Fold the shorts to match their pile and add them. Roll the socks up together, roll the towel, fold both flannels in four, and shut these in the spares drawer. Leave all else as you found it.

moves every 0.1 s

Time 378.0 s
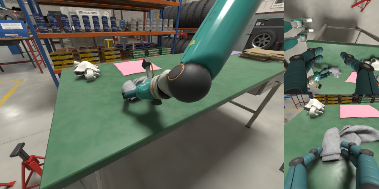C531 R494551334455550574585500552045t500468646i512530647m488531647e562468318 L420514290521597513448500585045t500532645i512470646m488469646e388445212 E468531

Rt500505500i500495500m500495500
Rt500505500i500495500m500494500
Rt500505500i500495500m500494500
Rt500505500i500495500m500494500
Rt500505500i500495500m500494500
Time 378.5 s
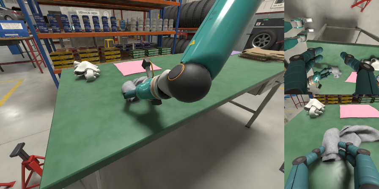C531 R494551334455550574585500552031t500476646i512523647m488523647e562468318 L420514290521597513448500585045t500532645i512470646m488469646e388444212 E468531

Rt500505500i500495500m500494500
Rt500505500i500495500m500494500
Rt500505500i500495500m500494500
Rt500505500i500495500m500494500
Rt500505500i500495500m500494500
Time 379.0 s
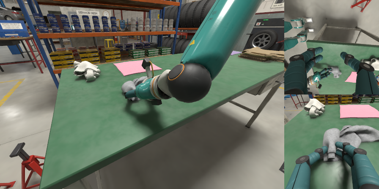C531 R494551334455550574585500552017t500482646i512517647m488515647e562468318 L420514290521597513448500585045t500532645i512470646m488469646e388444212 E468531

Rt500505500i500495500m500494500
Rt500506500i500495500m500494500
Rt500506500i500494500m500493500
Rt500507499i500494500m500492499
Rt500503499i500493499m500491498
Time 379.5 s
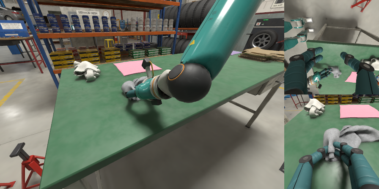C531 R494551334455550574585500552008t500486647i512511648m488511649e562468318 L420514290521597513448500585045t500532645i512470646m488469646e388444212 E468531

Ri500492499m500495498
Ri500492499
Ri500492499
Rt500505498i500496498m500495498
Rt500514494i500490495m500488495
Rt500523490i500484492m500482492
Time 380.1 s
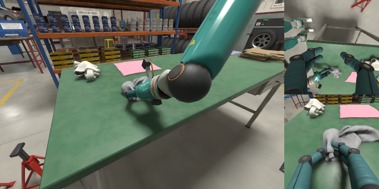C531 R494551334455550574585500552005t500486647i512507648m488509648e562468318 L420514290521597513448500585045t500532645i512470646m488469646e388444212 E468531

Rt500528485i500480489m500477489
Ri500480489
hold
hold
Rt500526486
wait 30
R501497501502500503500
R502493501504501505500
R503491501504501506500
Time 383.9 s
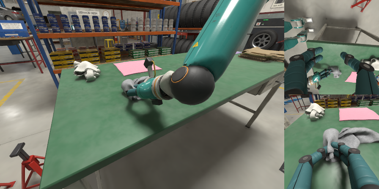C531 R494549334453545576586502551004t500486646i512506647m488509648e563469318 L420514290521597513448500585045t500532645i512470646m488469646e388445212 E468531

R503490502505501507500
R505490503506502508500
R505490503506502509500
R504489503505502509500
R505489504505501509500
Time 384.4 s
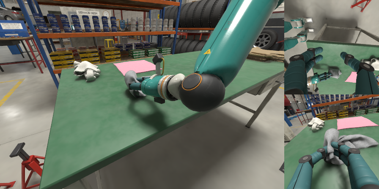C531 R496543336450529581586511549004t500487646i512506647m488509648e566472318 L420514290521597513448500585045t500532645i512470646m488469646e388445212 E468531

R505489504506501510500
R505490504505501511500
R505490505505501511500
R505490505505501511500
R504491504504501510500
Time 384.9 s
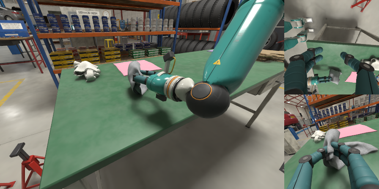C531 R499537338447511584584523549004t500487646i512506647m488508648e571475317 L420514290521597513448500585045t500532645i512470646m488469646e388445212 E468531

R504492504504501509500
R504492504504501508500e510510497
R504494504503501507500e512510497
R503497502502500504500e507506498
R501499500501500502500
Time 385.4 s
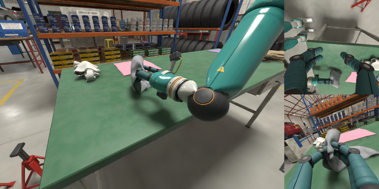C531 R501533340448500585582529550004t500487646i512506647m488508648e575479316 L420514290521597513448500585045t500532645i512470646m488469646e388445212 E468531

hold
hold
hold
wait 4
R499485509496497506500
R499471517493495513500
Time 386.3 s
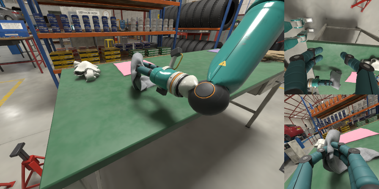C531 R501529343446499584578537551004t500487646i512506647m488508648e577477316 L420514290521597513448500585045t500532645i512470646m488469646e388445212 E468531

R500467518492495515500
R501472516491495515500
R500476513491494515500
R500482510492494515500
R500488507492495515500
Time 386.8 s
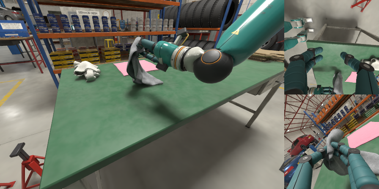C531 R501516350438495578558565550003t500487646i512506647m488508648e589467313 L420514290521597513448500585045t500532645i512470646m488469646e388445212 E468531

R501495504491495515500e506498497
R501498501491496515500
R500500500491496515500
R500501500491496515500
R500500500491496515500
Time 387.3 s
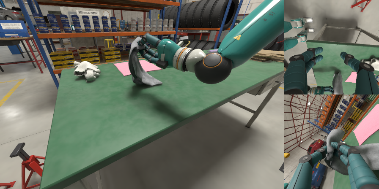C531 R501515350434490574532586540003t500487646i512506647m488508648e592468312 L420514290521597513448500585045t500532645i512470646m488469646e388445212 E468531

R500500500490497515500
R500501500490497515500
R500501500491496515500
R500500500491496515500e499505501
R500500500491497515500
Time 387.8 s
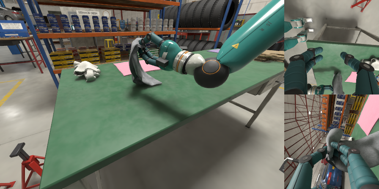C531 R501515350433484572503597525002t500487646i512505647m488507648e592471311 L420514290521597513448500585045t500532645i512470646m488469646e388444212 E468531

R500500500491497515500
R500499500491496516500
R500501500490496515500
R500501500490497515500
R500500500491497515500
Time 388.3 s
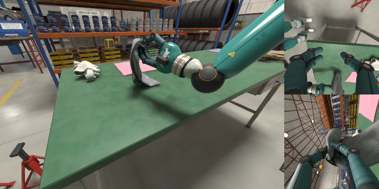C531 R501515350434477571473596507002t500488646i512505647m488507647e592476311 L420514290521597513448500585045t500532645i512470646m488469646e388444212 E468531

R500500500491497515500e496506501
R500501500490496515500
R499500500491496515500
R500501500491497515500
R500501500490497515500
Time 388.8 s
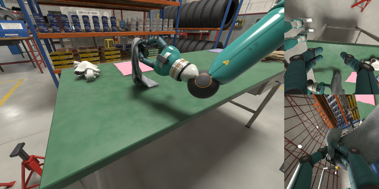C531 R501515350437470571447584488001t500488646i512505647m488507647e591480311 L420514290521597513448500585045t500532645i512470646m488469646e388444212 E468531

R500500500491496515500
R500500500491496515500
R500500500491497515500e496506500
R500500500491497515500
R499500500490497515500
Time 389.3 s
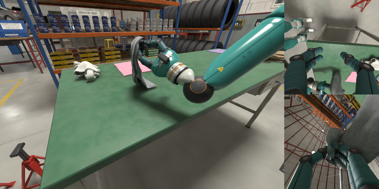C531 R501515350441465573427562470001t500488646i512505646m488507647e590485311 L420514290521597513448500585045t500532645i512470646m488469646e388445212 E468531

R499501499490497515500
R499500499491496515500
R500500500491496515500
R501500500491497514500e497505500
R500501500495498509500
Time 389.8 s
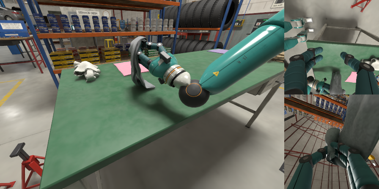C531 R501515350446462575416534457000t500488646i512505646m488506647e589489310 L420514290521597513448500585045t500532645i512470646m488469646e388445212 E468531

R499500500
R500500500500500500500
Ri500482491
hold
hold
hold
hold
Rm500481490
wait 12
R500504500494499506500
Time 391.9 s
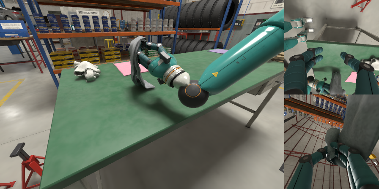C531 R501515350446462575416533457000t500488646i512505646m488506647e588489310 L420514290521597513448500585045t500532645i512470646m488469646e388445212 E468531

R500509500489498511500
R500510499487498512500
R500508500487498513500
R499505499487497513500
R499503500487498513500e499502500
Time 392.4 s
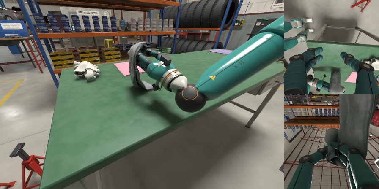C531 R501520350451468581414503449000t500488646i512505646m488506647e588494309 L420514290521597513448500585045t500532645i512470646m488469646e388445212 E468531

R500501500488499514500
R499500499490499515500
R500501500491500515500
R500500500490500515500
R500500499490500515500e496505499
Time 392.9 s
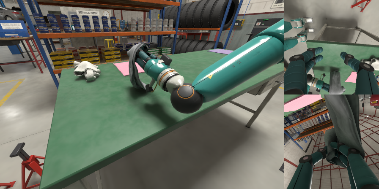C531 R501520350458472586419469450000t500489645i512504646m488506647e587497308 L420514290521597513448500585045t500532645i512470646m488469646e388445212 E468531

R499499499491500516500
R499500500491500515500
R500500500490500515500
R500499500490500515500
R500499500491501515500
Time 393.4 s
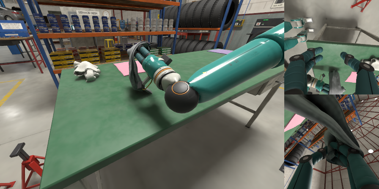C531 R501520350466477591433438459000t500489645i512504646m488506647e586500307 L420514290521597513448500585045t500532645i512470646m488469646e388445212 E468531

R500500500490501516500e497505499
R499500499490500516500
R499499499491500515500
R500500500491500515500
R500499500490500516500e500503499
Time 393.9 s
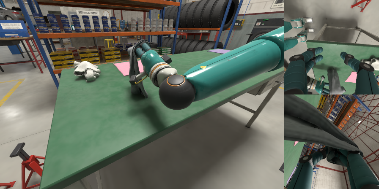C531 R501520350472484595455415472000t500489645i512504646m488506647e586504306 L420514290521597513448500585045t500532645i512470646m488469646e388445212 E468531

R500500500490500516500
R499499500491500515500
R500499500491500515500
R500500500490500515500
R500500500490500515500e501501499
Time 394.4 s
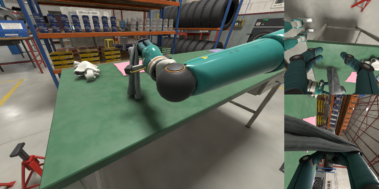C531 R501520350475494597483402490000t500489645i512504646m488505647e586506305 L420514290521597513448500585045t500532645i512470646m488469646e388444212 E468531

R500499500491500516500
R500499500491500516500
R500500500490500515500
R500499500490500515500
R500499500490500515500e503500498
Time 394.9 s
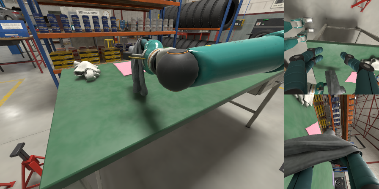C531 R501520350475504597512401508000t500488646i512504646m488506647e588507303 L420514290521597513448500585045t500532645i512470646m488469646e388444212 E468531

R500500500490500515500
R500499500491500515500
R500500500491500516500
R500499500491500516500e505500498
R501499500490500515500
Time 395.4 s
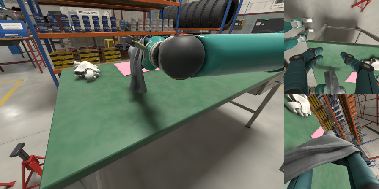C531 R501520350472514595541412525000t500489645i512503646m488505647e590508302 L420514290521597513448500585045t500532645i512470646m488469646e388445212 E468531

R501499500490500515500
R501500500491500515500
R500500501491500515500
R500500501491500515500e506500497
R500499500494500509500
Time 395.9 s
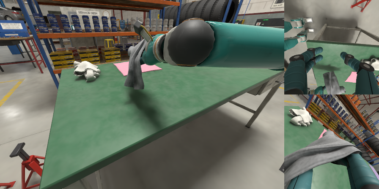C531 R501520350467522592563433539000t500489645i512503646m488505647e594509300 L420514290521597513448500585045t500532645i512470646m488469646e388445212 E468531

R500499500498500503500
hold
hold
hold
R501500500496500506500
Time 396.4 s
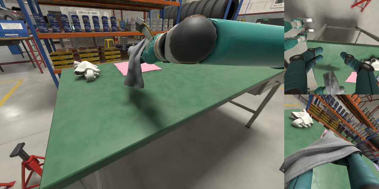C531 R501519350466523591565435540000t500489645i512503646m488505647e595509300 L420514290521597513448500585045t500532645i512470646m488469646e388444212 E468531

R501500500492501513500
R501500500490501516500
R500500500490500516500e508501494
R500500501491500515500
R501500501491500515500
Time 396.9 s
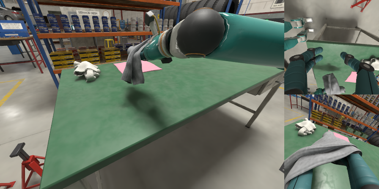C531 R501520350460527587579463548000t500489645i512503646m488505647e598510296 L420514290521597513448500585045t500532645i512470646m488469646e388445211 E468531

R501501500490500516500
R500499500490500516500
R500499500491500515500e505515486
R501500500492500514500e503521483
R501501500495500509500
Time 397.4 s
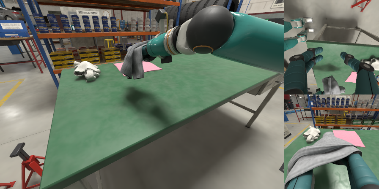C531 R501520350451530582585496552000t500489645i512503646m488505647e601517290 L420514290521597513448500585045t500532645i512470646m488469646e388445212 E468531

hold
R500498501500500501500
hold
hold
hold
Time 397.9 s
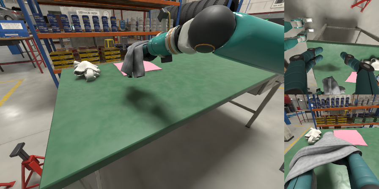C531 R501519350450529582585500552000t500489645i512503646m488505647e602517289 L420514290521597513448500585045t500532645i512470646m488469646e388444212 E468531

hold
hold
hold
R501498500504500493500
R502497501508500487500
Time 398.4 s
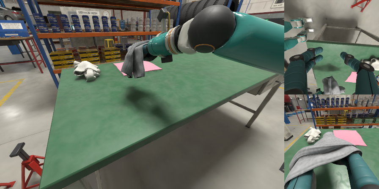C531 R501519350452529582585495552000t500489645i512503646m488505647e601517290 L420514290521597513448500585045t500532645i512470646m488469646e388444212 E468531

R503496501509500485500
R503497501509500484500
R502496501510500484500
R502497501509500485500e497490509
R502497502509500485500
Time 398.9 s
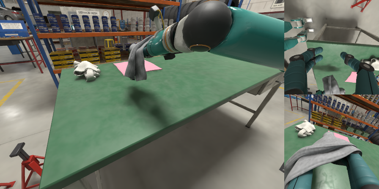C531 R503517351460527588579461548000t500489645i512503646m488505647e599512294 L420514290521597513448500585045t500532645i512470646m488469646e388444212 E468531

R503497502510500485500
R503498501509500485500
R502496501509500484500
R502496501510500484500e497491507
R502497501510500485500e498491507
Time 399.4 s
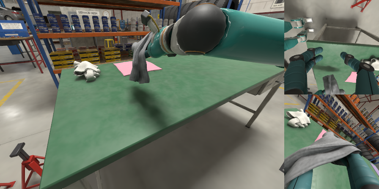C531 R505516352468521592562431538000t500489645i512503646m488505646e597509298 L420514290521597513448500585045t500532645i512470646m488469646e388445212 E468531

R502498501509500485500
R503499502509500484500
R503497502509500484500
R503497501509500485500
R502497501510499485500
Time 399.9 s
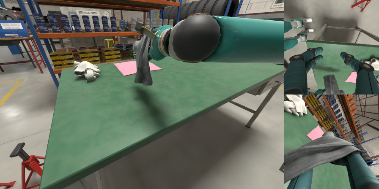C531 R506514353473514595539411524000t500489645i512504646m488504646e596506300 L420514290521597513448500585045t500532645i512470646m488469646e388445212 E468531

R502497501510500485500e499492505
R503497501509500485500
R503497502509500485500
R503498502510500484500
R502497501510500484500
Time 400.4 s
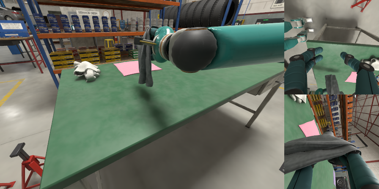C531 R508512354476503597510401506000t500489645i512504646m488504646e596503302 L420514290521597513448500585045t500532645i512470646m488469646e388445212 E468531

R502497501509500485500
R503498502509500485500
R503498502509500485500e502491504
R503497502510499485500
R503497502510500484500
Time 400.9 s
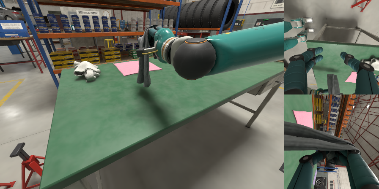C531 R509510354475493596481403488000t500489645i512504646m488504646e596499303 L420514290521597513448500585045t500532645i512470646m488469646e388445212 E468531

R503497501509500484500
R503497501509500485500
R503497502510500485500
R503498502510500484500e503491502
R503497502509500485500
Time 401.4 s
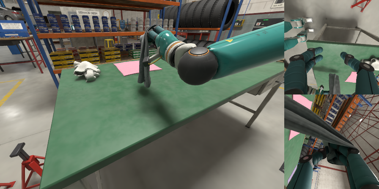C531 R511509355472484594453417471000t500489645i512504646m488504646e598495304 L420514290521597513448500585045t500532645i512470646m488469646e388445212 E468531

R503497502509500485500
R503497501510500485500
R504497502510500485500
R504498502509500484500
R503497502509500484500e505488501
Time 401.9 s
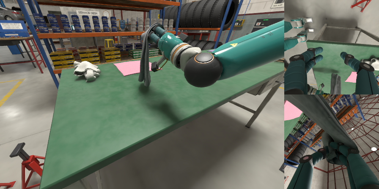C531 R513507356466476591431440459000t500489645i512504646m488504646e600491304 L420514290521597513448500585045t500532645i512470646m488469646e388445212 E468531

R503497501510499485500
R503497502510499485500
R503498502509500486500
R502498501505500491500
hold
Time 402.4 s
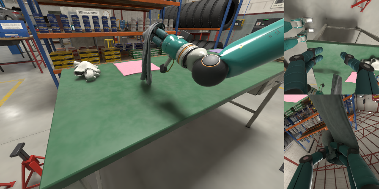C531 R514505357459472587420466451000t500490645i512504647m488504646e603486304 L420514290521597513448500585045t500532645i512470646m488469646e388445212 E468531

hold
hold
hold
R502499501504500493500
R503497502509500487500
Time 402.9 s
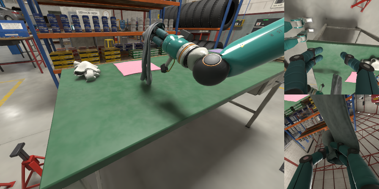C531 R514505357457472586418471450000t500490645i512504647m488504646e604485304 L420514290521597513448500585045t500532645i512470646m488469646e388445212 E468531

R503496502510500485500
R503497502510500484500e504487500
R504497502510500484500
R504497502510500484500
R504496502509500485500
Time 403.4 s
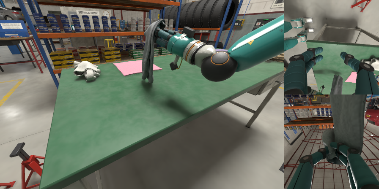C531 R516503358449470580415506448000t500490645i512504647m488504646e607479303 L420514290521597513448500585045t500532645i512470646m488469646e388444212 E468531

R503497501509500485500
R503497502510500484500
R503497502510500484500
R503496502509500485500
R503496502509500485500
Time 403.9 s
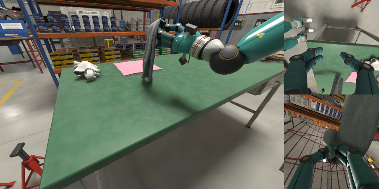C531 R517501359440473576422540452000t500490645i512504647m488504646e610473301 L420514290521597513448500585045t500532645i512470646m488469646e388444212 E468531

R503496502510500485500
R504497502510500485500
R504497501509500485500
R504496501509500485500
R503496502510500484500
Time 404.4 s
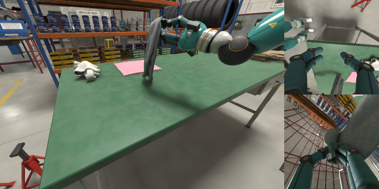C531 R519500359433479571438568462000t500490645i512504647m488504646e613467298 L420514290521597513448500585045t500532645i512470646m488469646e388444212 E468531

R502496502510500484500
R503496502510499485500
R503496502509499485500
R503496502509500485500
R503496501510500485500
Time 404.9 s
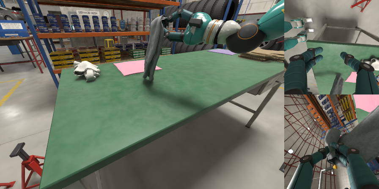C531 R521498360428487568462589476000t500490645i512504647m488504646e616461295 L420514290521597513448500585045t500532645i512470646m488469646e388444212 E468531

R503496501510500484500
R503496502509500485500
R503496502510500485500
R503496502510500484500
R503496502509500485500
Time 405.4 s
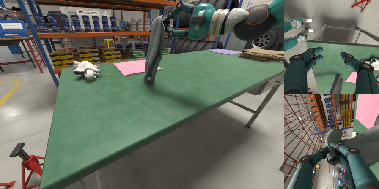C531 R522496361425497566491599494000t500490645i512504647m488504646e618455292 L420514290521597513448500585045t500532645i512470646m488469646e388444212 E468531

R503496501509500485500
R503496501510500484500
R503496501510500485500t500522488
R503496502510500485500
R502496502510500485500
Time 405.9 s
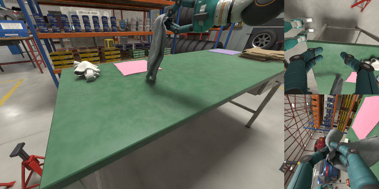C531 R524494362426507567520597512000t500490645i512504647m488504646e620451288 L420514290521597513448500585045t500532645i512470646m488469646e388444212 E468531

R502496502510500484500
R503496501509500484500
R503496501509500485500
R503496501510500485500
R502497501510500484500
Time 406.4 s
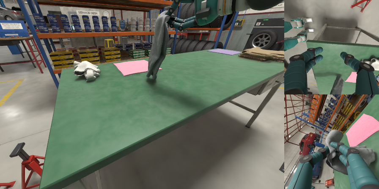C531 R526492363429516569547583529000t500490645i512504647m488505646e621448286 L420514290521597513448500585045t500532645i512470646m488469646e388444212 E468531

R502496502510500484500
R503497502510499484500
R503497501509499486500
R501498500505500491500
R500499500
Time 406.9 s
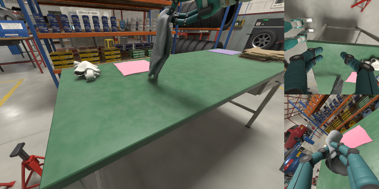C531 R527491363434523571566564540000t500490645i512504647m488505646e622446284 L420514290521597513448500585045t500532645i512470646m488469646e388444212 E468531

hold
hold
hold
hold
R501500501501500500500
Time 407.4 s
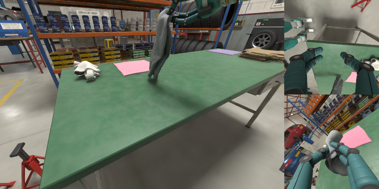C531 R527491363434523572566563540000t500490645i512504647m488505646e622446284 L420514290521597513448500585045t500532645i512470646m488469646e388444212 E468531

hold
R500500500
hold
hold
hold
